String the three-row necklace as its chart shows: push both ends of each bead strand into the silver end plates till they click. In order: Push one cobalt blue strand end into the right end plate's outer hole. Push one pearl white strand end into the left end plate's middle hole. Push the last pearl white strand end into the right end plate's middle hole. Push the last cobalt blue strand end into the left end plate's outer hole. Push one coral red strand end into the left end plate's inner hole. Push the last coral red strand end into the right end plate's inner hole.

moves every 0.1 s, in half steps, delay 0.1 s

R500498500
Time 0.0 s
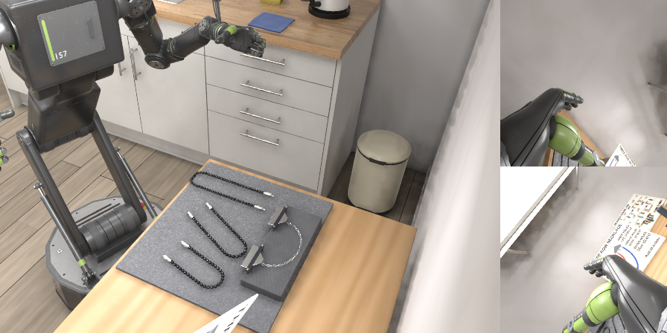C540 R389621419596485524523491403096t515488623i521606624m504606625r487607622l472604602e304684476 L492640553492483402400501507096t515512623i521394624m504394625r487393622l472396602e420691637

R500504500 L500504500
R500518500e500518500 L500518500e500518500
R501530501e500534497 L501530501e503534500
R501532501e500536497 L501532501e503538500
R499520501e500524497 L499520501e503526500
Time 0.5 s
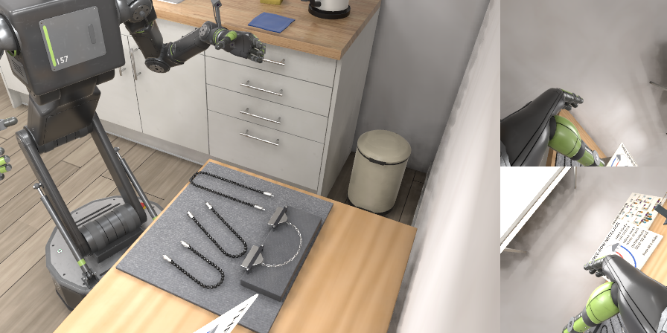C540 R389626419596485524523491403096t515488623i521606624m504606625r487607622l472604602e304688476 L493645553493483402400501507096t515512623i521394624m504394625r487393622l472396602e419695637

hold
hold
hold
R503500500
hold
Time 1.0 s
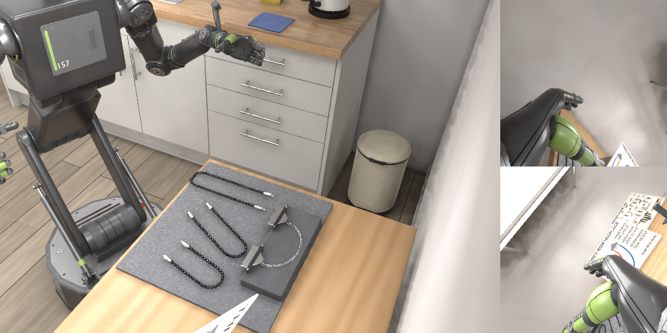C540 R389628419596485524523491403096t515488623i521606624m504606625r487607622l472604602e304691476 L492646553492483402400501507096t515512623i521394624m504394625r487393622l472396602e420698637

B501499501
B506494506
B514486515
B523478524
B531470531
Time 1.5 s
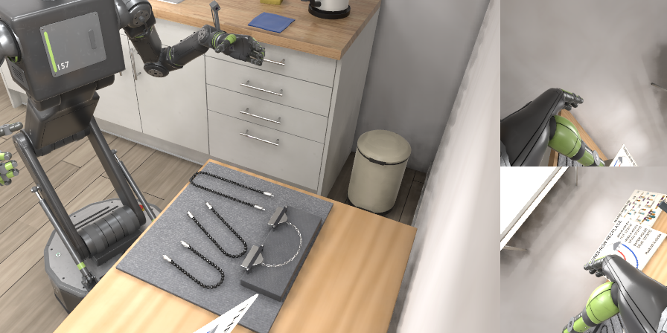C540 R394627416595485527525491404096t515488623i521606624m504606625r487607622l472604602e306691470 L492647553496483402400501504096t515512623i521394624m504394625r487393622l472396602e418698634

B537465536
B542460542
B545458545
B547457547
L503500500 B547457547
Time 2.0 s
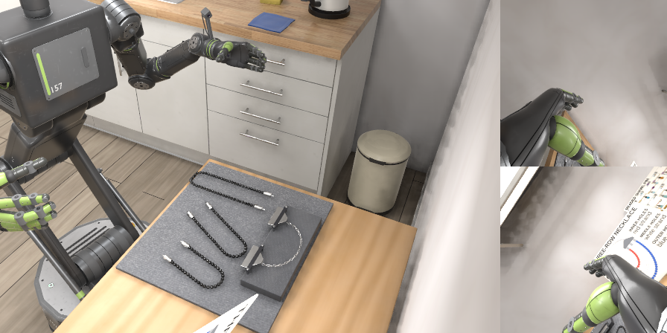C540 R417628390590485541540491409096t515488623i521606624m504606625r487607622l472604602e321691434 L494646540511483402401501489096t515512623i521394624m504394625r487393622l472396602e408698612

B545458545
B542460542
B537465537
B531471531
B523477524
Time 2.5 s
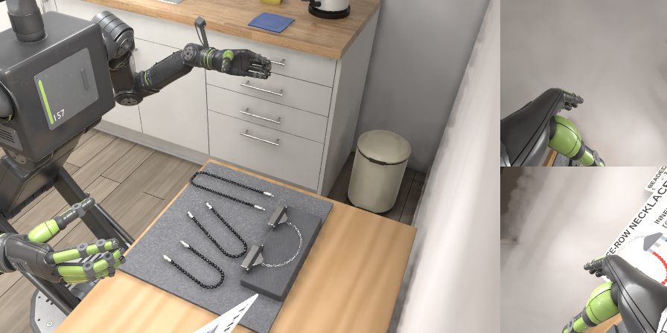C540 R446628368582485555554492416096t515488623i521606624m504606625r487607622l472604602e344691396 L498647529526484405404501473096t515512623i521394624m504394625r487393622l472396602e401698586

B515485516
B507493507
hold
hold
hold
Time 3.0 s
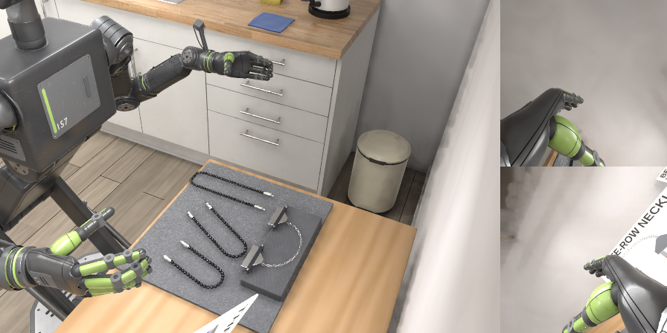C540 R453628365580485558557491419096t515488623i521606624m504606625r487607622l472604602e353691385 L499647527530483406405501469096t515512623i521394624m504394625r487393622l472396602e400698578

hold
hold
hold
hold
R499498503
hold
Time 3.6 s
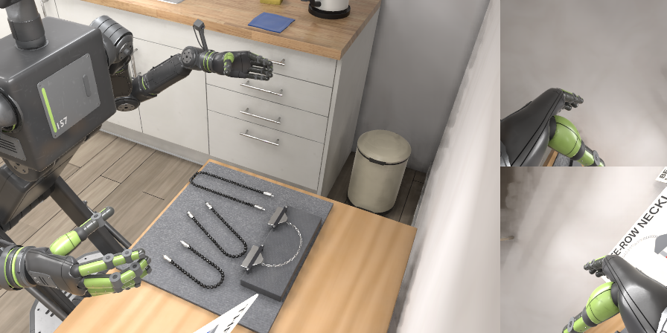C540 R453628365580485558557491418096t515488623i521606624m504606625r487607622l472604602e353691385 L499647527530483406405501470096t515512623i521394624m504394625r487393622l472396602e400698578

hold
E497502
E493504
E492504
hold
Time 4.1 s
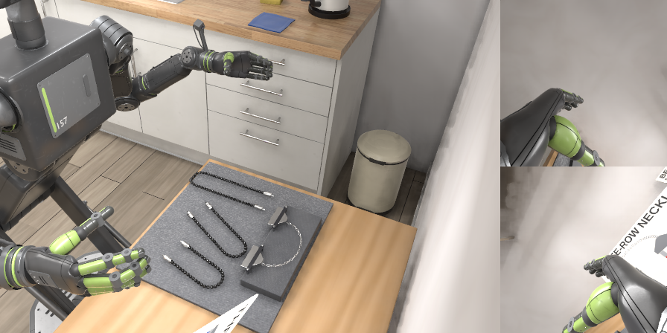C540 R453628365580485558557491418096t515488623i521606624m504606625r487607622l472604602e353691385 L499647527530483406405501469096t515512623i521394624m504394625r487393622l472396602e400698578

hold
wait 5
Lm500502500
Li498500500m500519499r500511501l500502501
Li496500500m500544485r500542494l502524507
Li495500500m502554462r502563467l506554496
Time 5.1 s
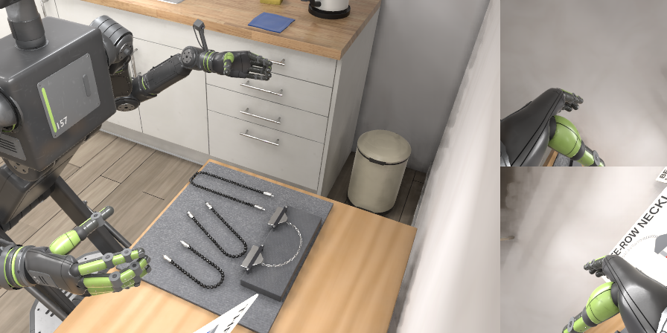C540 R453628365580485558557491418096t515488623i521606624m504606625r487607622l472604602e353691385 L499647527530483406405501470096t515512623i520394624m504407625r487401622l472398604e400698578

Lm502539457r503549448l507560468
Li498500500m502516470l505537455
Ll501510466
Lm500501494l500500486
Lm500500496r500500498l500498495
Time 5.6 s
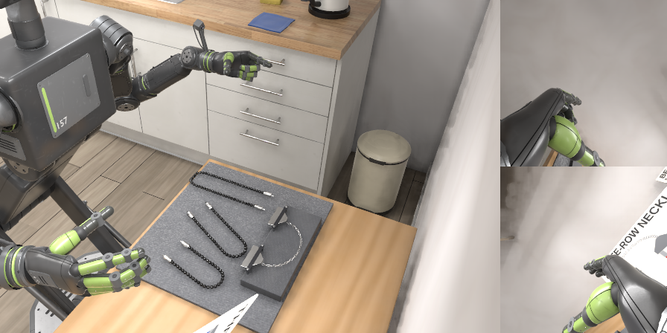C540 R453628365580485558557491418096t515488623i521606624m504606625r487607622l472604602e353691385 L499647527530483406405501469072t515512623i515395624m506456578r490460571l479462564e400698578

Rm500498500 Lm500500497r500499496l500499497
Ri498500500m500481499r500489501l500498501
Ri496500500m500456485r500458494l502476507 Lr500500498
Ri495500500m502446462r502437467l506446496
Rm502461457r503451448l507440468
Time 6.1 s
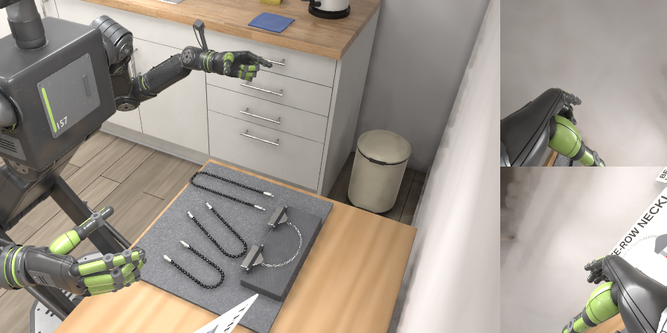C540 R453628365580485558557491418085t515488623i518605624m504571616r487575619l473588608e353691385 L499647527530483406405501469072t515512623i515394624m506456574r490460567l478461560e400698578

Ri498500500m502484470l505463455
Rl501490466
Rm500499494l500500486
Rm500500496r500500498l500502495
R501498502m500500497r500501496l500501497
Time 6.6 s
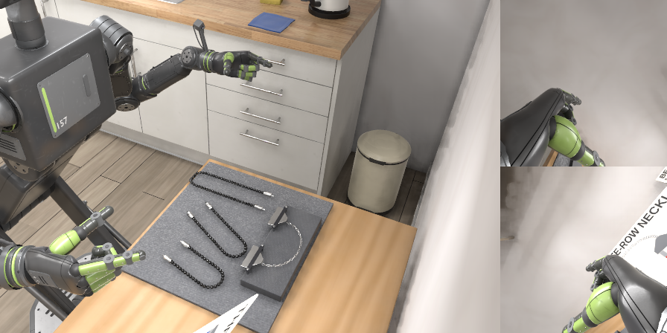C540 R453628365580485558557491418072t515488623i515605624m506544576r490539570l478538562e353691385 L499647527530483406405501469072t515512623i515394624m506456574r490460567l478461560e400698578

R503492505505496497500
R503484512513492494500r500500498e503498496
R502476519522486490500r500500499e500496496
R501468526531482485500e502496495
R503460530541476483500e504494494
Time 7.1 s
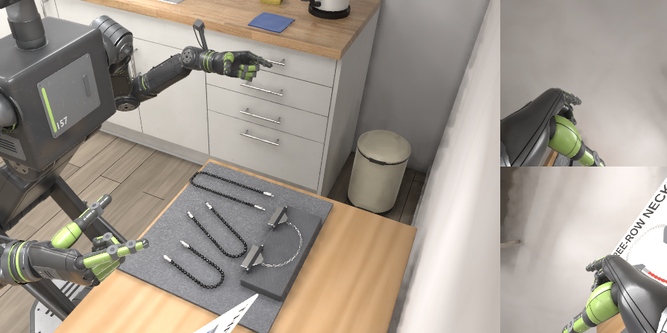C540 R453623368574473561563498423072t515488623i515606624m506544574r490540566l478539560e353690384 L499647527530483406405501469072t515512623i515394624m506456574r490460567l478461560e400698578

R501456530550470483500e506492493
R499450529558464481500e507492492
R499450525567458482500e508492489
R500452518575454484500e508492489
R500458509584450486500e508490489
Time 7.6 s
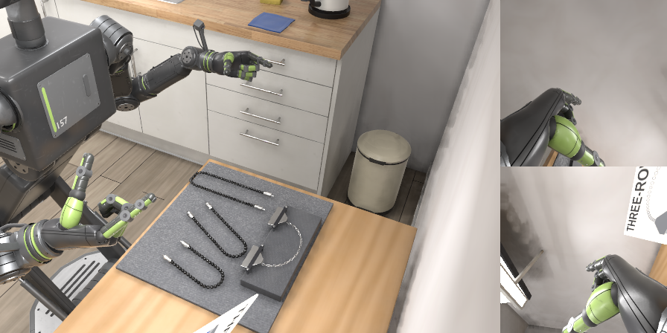C540 R452609375546429554586520453072t515488623i515606624m506544574r490540566l478539560e355688382 L499647527530483406405501469072t515512623i515394624m506456574r490460567l478461560e400698578

R504466500591448490500e507490488
R514480491596444497500e509488487
R524494484602442500500
R535512481606442505500
R545532483609442510500
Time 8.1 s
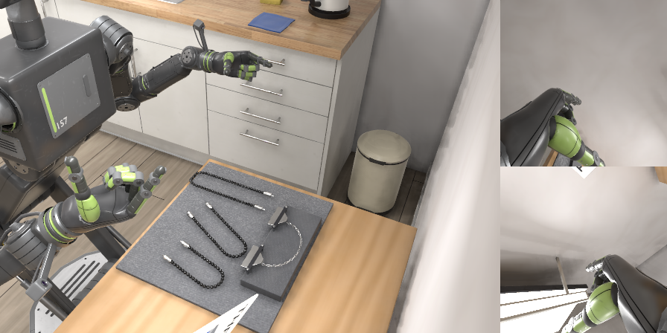C540 R456603371529405490593526526072t515488623i515606624m506544574r490540566l478539560e357685379 L499647527530483406405501469072t515512623i515394624m506456574r490460567l478461560e400699578

R551550487612444516500
R556568496612448522500
R556588506611452525500
R553600519609456530500
R549608532605462534500
